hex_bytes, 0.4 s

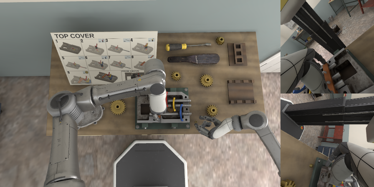R 261 991 50, -63 62 47, -58 2 -81, 11, tips 15 31 135, 16 70 136, 7 47 80, -11 43 71. L 66 971 114, 14 99 0, -8 1 100, 65, tips 10 4 134, 18 -104 136, 7 -49 67, -11 -47 60. Base. Camera 1051, -1 98 18, 100 1 0

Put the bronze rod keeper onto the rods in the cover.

800800800800800800E5880080080080080080080080080080080080080380080E8008008005C58009337E68046D67ED800800800800800800800800800
